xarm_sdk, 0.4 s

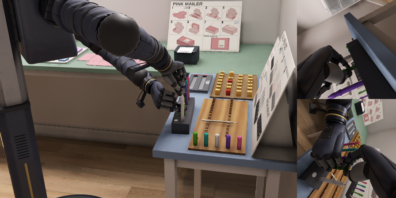R 411 -298 128, 41 -27 -87, 54 84 -1, 0, tips 9 41 123, 24 52 124, 7 57 126, -10 43 56, -22 42 51. L 416 -297 68, 70 -67 -26, 69 72 0, 0, tips 15 -37 124, 16 -55 125, 7 -45 63, -10 -43 56, -22 -41 51. Base. Camera -205 -1308 615, 40 83 -39, 89 -45 -5
right.set_servo_cartesian([411.3, -298.1, 127.9, -179.4, 29.6, 147.4])
right.set_gripper_position(0)
right.move_thumb(9.0, 40.6, 123.0)
right.move_index(23.9, 52.1, 123.7)
right.move_middle(6.6, 57.0, 125.6)
right.move_ring(-9.9, 43.4, 55.5)
right.move_little(-21.7, 41.6, 51.1)
left.set_servo_cartesian([416.2, -297.0, 67.7, 179.7, 74.9, 135.9])
left.set_gripper_position(0)
left.move_thumb(14.9, -36.8, 124.0)
left.move_index(16.2, -55.3, 124.8)
left.move_middle(6.6, -44.7, 63.2)
left.move_ring(-10.3, -42.7, 56.2)
left.move_little(-21.9, -41.5, 50.8)
base.move(0.0, 0.0, 0.0)

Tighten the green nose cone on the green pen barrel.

right.set_servo_cartesian([413.0, -298.5, 128.8, -179.9, 30.2, 139.7])
right.set_gripper_position(19)
right.move_thumb(9.1, 38.2, 123.3)
right.move_index(23.8, 54.8, 124.1)
right.move_middle(6.4, 59.1, 125.7)
right.move_ring(-10.0, 43.7, 55.3)
right.move_little(-21.3, 41.6, 51.1)
left.set_servo_cartesian([416.3, -296.7, 67.5, 179.6, 74.9, 136.0])
left.set_gripper_position(4)
left.move_thumb(20.5, -70.0, 107.5)
left.move_index(23.3, -24.3, 106.8)
left.move_middle(6.6, -44.7, 63.1)
left.move_ring(-10.7, -42.1, 56.0)
left.move_little(-21.5, -41.5, 50.8)
